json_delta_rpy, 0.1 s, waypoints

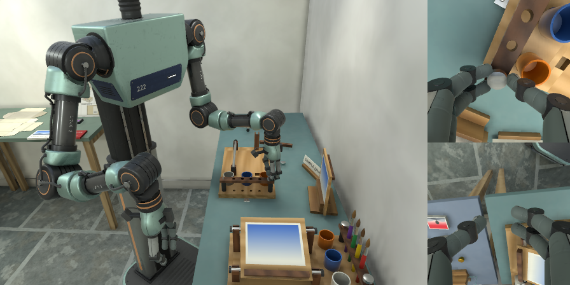R 413 -321 192, 11 2 -99, -45 89 -3, 29, tips 0 -24 146, 12 23 146, -12 23 146. L 432 227 100, -1 0 -100, -79 62 1, 16, tips 0 17 144, 12 -16 146, -12 -17 146. Base. Camera 832 -629 767, -54 69 -48, 81 59 -6

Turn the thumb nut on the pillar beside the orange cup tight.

{"right": {"position": {"x": 0.5, "y": 1.3, "z": 0.3}, "rotation": {"roll": -0.2, "pitch": 0.0, "yaw": -0.2}, "thumb": {"thumb_x": 0.0, "thumb_y": -0.1, "thumb_z": 0.0}, "index": {"index_x": 0.0, "index_y": 0.1, "index_z": -0.1}, "middle": {"middle_x": 0.0, "middle_y": 0.1, "middle_z": -0.1}}, "left": {"position": {"x": 2.2, "y": 0.5, "z": -0.2}, "rotation": {"roll": 0.1, "pitch": -0.4, "yaw": -30.5}, "grip": 0.00, "thumb": {"thumb_x": 0.0, "thumb_y": -9.7, "thumb_z": -3.8}, "index": {"index_x": 0.0, "index_y": 6.0, "index_z": -2.0}, "middle": {"middle_x": 0.0, "middle_y": 5.0, "middle_z": -2.0}}, "base": {"forward": 0.0, "left": 0.6, "turn_left": 0.0}}
